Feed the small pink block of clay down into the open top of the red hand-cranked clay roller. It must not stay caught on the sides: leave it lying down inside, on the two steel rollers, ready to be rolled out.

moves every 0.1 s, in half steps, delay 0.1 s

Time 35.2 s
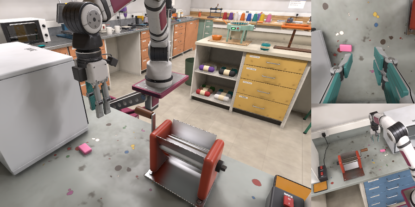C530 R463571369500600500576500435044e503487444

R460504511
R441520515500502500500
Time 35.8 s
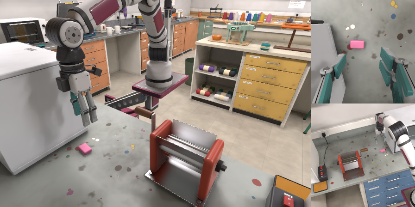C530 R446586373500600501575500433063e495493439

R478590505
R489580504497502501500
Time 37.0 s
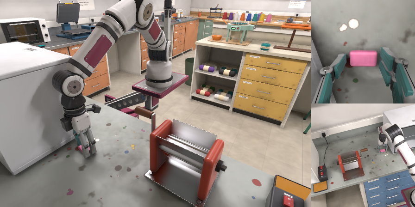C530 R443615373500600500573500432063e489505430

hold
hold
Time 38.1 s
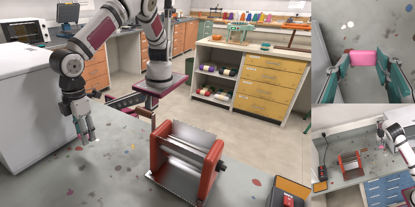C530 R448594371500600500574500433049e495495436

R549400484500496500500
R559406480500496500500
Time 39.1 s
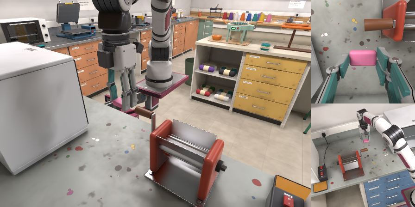C530 R488557357500600500579500438049e514488441

R603492470498496499500
R603502471500496500500
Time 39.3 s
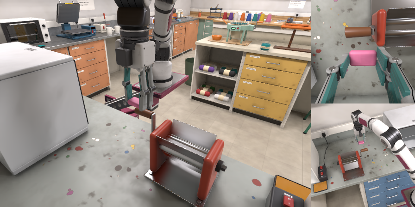C530 R500556354499600500580500440049e519490440

R598514472501496498500
R586522475499496497500
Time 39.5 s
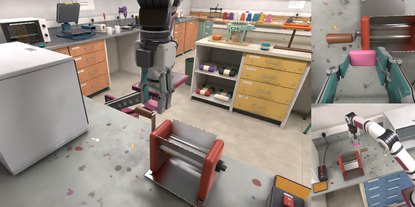C530 R511557350499600500580501441049e523493437

R571528479
R553528484498498499500
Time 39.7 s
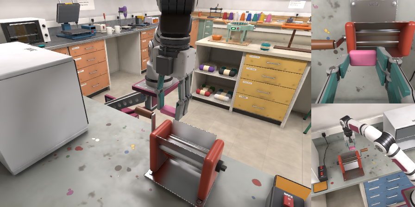C530 R520560347500600500581500442049e526496435

R540528489
R522518495
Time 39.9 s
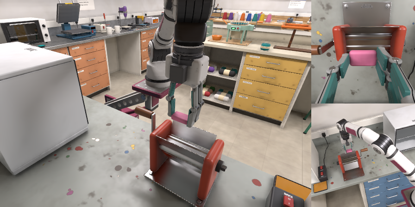C530 R525564346500600500582500442049e528498433

hold
R499496502
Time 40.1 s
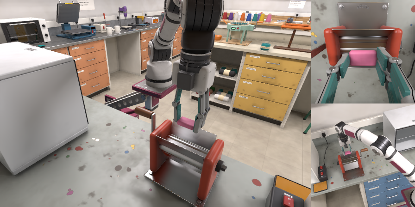C530 R527566345500600500582500442049e528499433

hold
hold
R498508504
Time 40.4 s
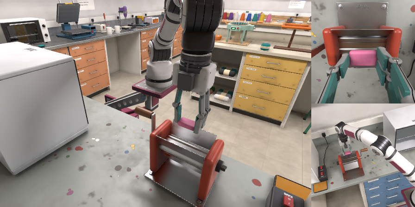C530 R527566345500600499582499442049e528499433

R498526505502498501500
R500540504
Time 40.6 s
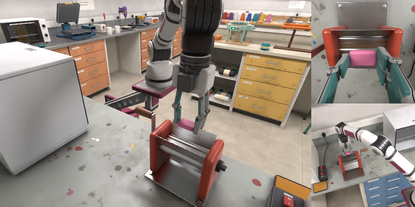C530 R527569345500600500582500443049e529499433

R500544504
R498542504
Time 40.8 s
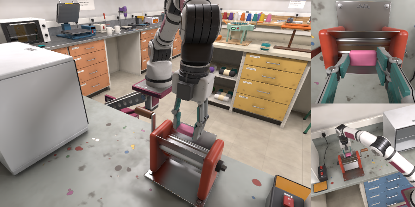C530 R527574345500600501582500443049e529500432

R499536502
R499528502
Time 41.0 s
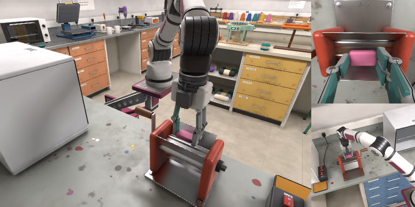C530 R527578345500600501582500443049e530501432

R499524502
R499518502
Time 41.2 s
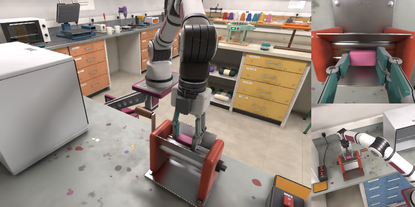C530 R527582345500600500582500443049e530501431

R499514502
hold
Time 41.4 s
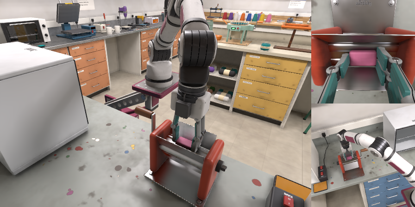C530 R527584345500600500582500443049e530502431

R501500503
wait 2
R499500502500500500513
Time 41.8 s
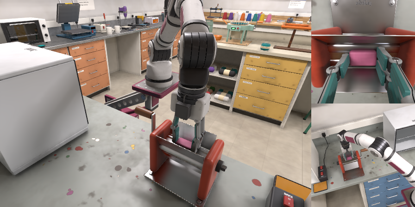C530 R527584345500600500582500443049e530502431

hold
hold
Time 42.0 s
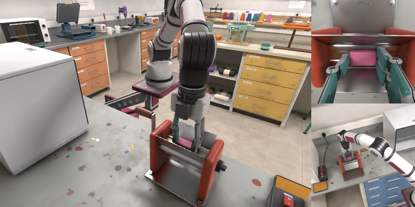C530 R527584345500600500582500443055e530502431

hold
R498488504
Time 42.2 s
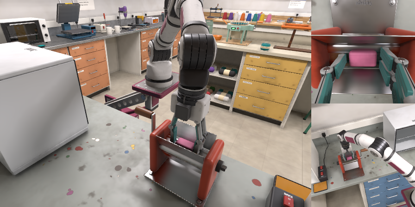C530 R527584345500600501582500443062e530502431

R498468504
R501446503
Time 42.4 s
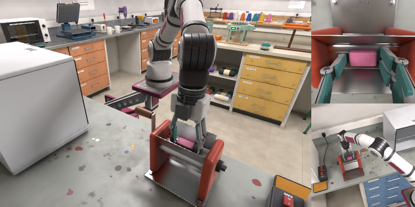C530 R527583345500600500582500443062e530501431

R500424504
R498410510
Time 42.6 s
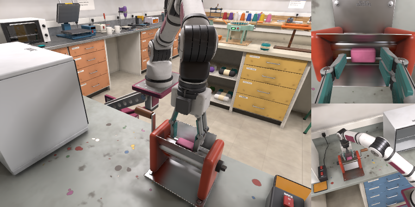C530 R527577345500600500582500443062e529500432

R496406518
R497412527
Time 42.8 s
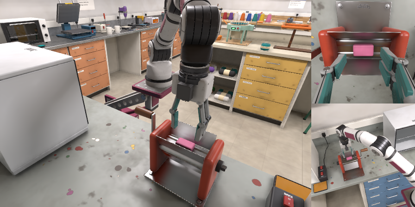C530 R527567346500600500582500443062e528497435

R497430536
R497452536
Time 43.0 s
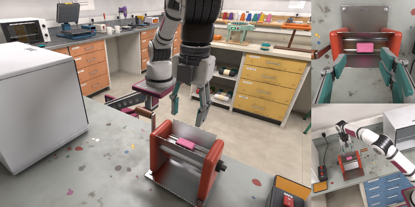C530 R527558349500600500582500443062e528493438

R497474521
R497490507
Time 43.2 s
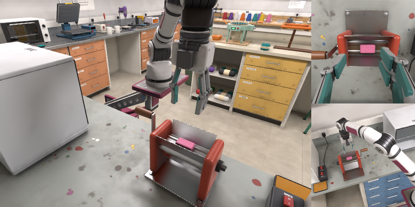C530 R527554353500600500582500443062e528490441

hold
hold
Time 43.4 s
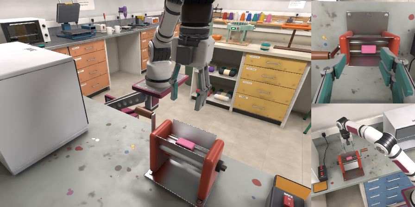C530 R526554353500600500582500443062e528490441

hold
hold
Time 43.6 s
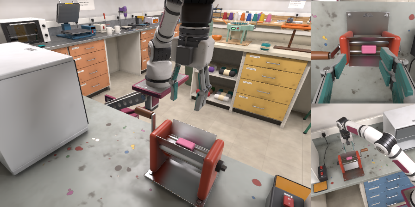C530 R526554353500600500582500443062e528490441

hold
hold
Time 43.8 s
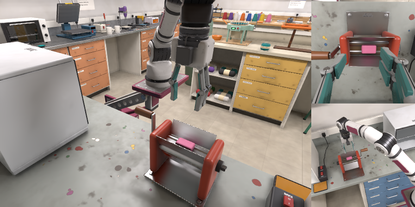C530 R526554353500600500582500443062e528490441

hold
hold
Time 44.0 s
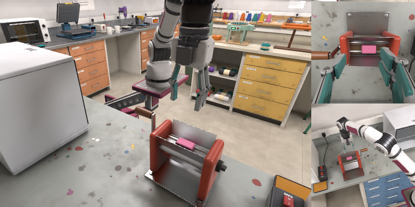C530 R526554353500600500582500443062e528490441

hold
hold
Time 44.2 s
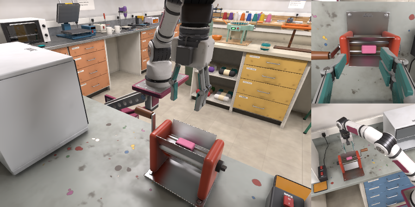C530 R526554353500600500582500443062e528490441

done
